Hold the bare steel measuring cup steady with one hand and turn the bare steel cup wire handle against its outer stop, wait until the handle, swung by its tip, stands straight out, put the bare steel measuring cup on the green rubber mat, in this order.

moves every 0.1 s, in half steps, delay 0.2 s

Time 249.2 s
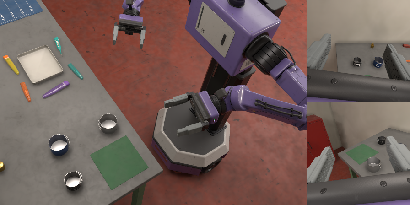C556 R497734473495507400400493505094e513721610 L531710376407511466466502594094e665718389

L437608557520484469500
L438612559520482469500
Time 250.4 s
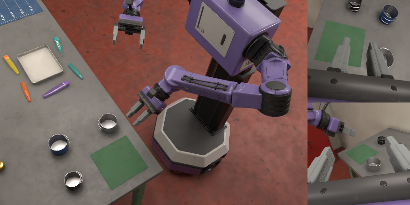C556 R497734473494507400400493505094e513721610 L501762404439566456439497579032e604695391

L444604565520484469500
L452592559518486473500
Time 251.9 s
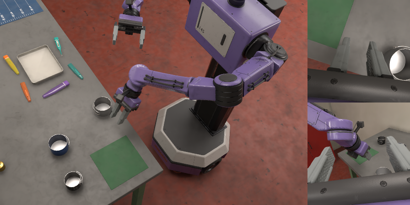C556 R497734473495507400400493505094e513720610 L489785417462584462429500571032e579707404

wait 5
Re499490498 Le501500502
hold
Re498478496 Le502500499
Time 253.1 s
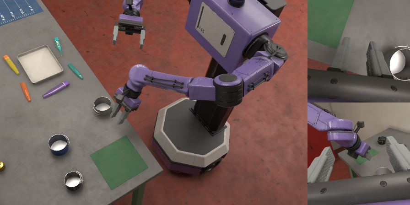C556 R497734473495507400400493505094e512716609 L489785417462584462429500571032e579707404

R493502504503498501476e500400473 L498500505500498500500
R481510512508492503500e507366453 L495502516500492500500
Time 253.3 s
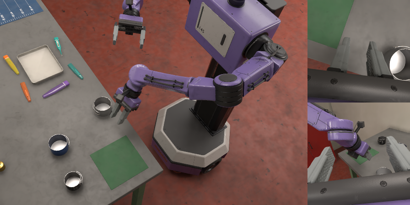C556 R497734473495507400400493505094e512709608 L489785418462584462429500571032e579707404

R469518523515484503500e518336430 L491504531502486499500
R457528534523476506500e522338412 L485506546502478499500
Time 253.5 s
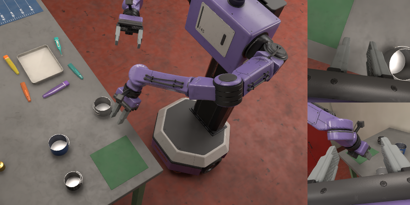C556 R496735473496508400400493504070e512700605 L489785418462584461429500570032e578707404

R448536538529468508500e517366406 L482506557504472498500
R440542540531464509500e502404404 L479508565504468498500
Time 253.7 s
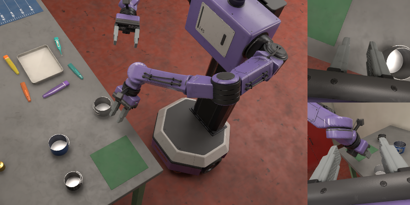C556 R493736475501513401400491498070e514687599 L488785421465585460425500566032e576707407

R436548537533464508500 L478508570504468498500
R435552531535464507500 L477510573504466498500
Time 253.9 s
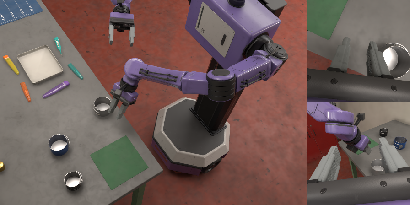C556 R488739478509521403401489488070e515678592 L486786426468585458420500560032e572708412

R436554520535464507500 L478508567504468498500
R440552511533464508500 L483508558504472498500
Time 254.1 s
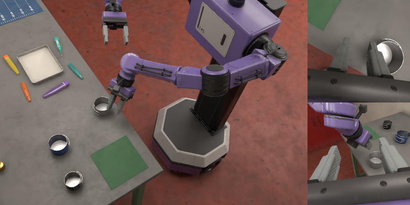C556 R483743481518530406403488478070e513674584 L484787432473586456415500552032e568710418

R444552500533466508500e456512410 L485516541502478499500
R446554492533466508500 L488528520
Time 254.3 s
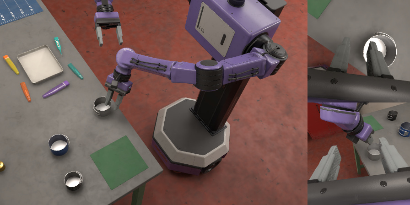C556 R478747483527538412406489467070e510673577 L483787437477586455411500545032e564711424

R443556486533466508500 L490536503
R441558481531466509500 L492536493
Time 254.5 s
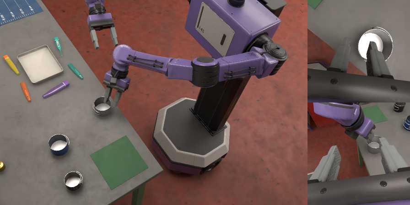C556 R474752482534547418410490457070e506675570 L481789439480586454409500540032e563713427

R438560476531466509500 L494532488500500500500
R439560473531468509500 L496528488
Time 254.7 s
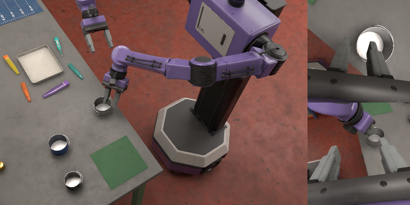C556 R468757481542556428416493446070e503678562 L481793438480586454408500540032e562716428

R445554477527472509500 L496526488
R457544482522476507500 L497524490
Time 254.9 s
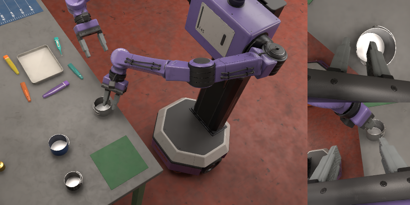C556 R464761479546561435420496440070e499683553 L480794438480586454408500540032e562717429

R471530488514484506500 L495520491
hold
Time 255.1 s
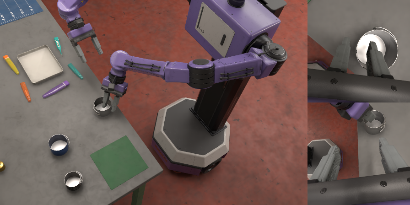C556 R460765477549566443425499434070e497688546 L480797437480587454408500540032e562719429

R494508497
R497502499
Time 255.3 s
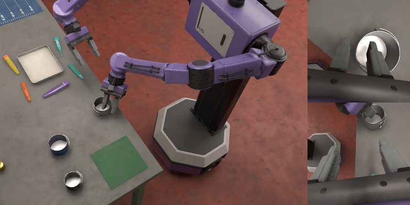C556 R458767477550568447427500431070e496691543 L479798436480586454408500540032e562720429

hold
hold
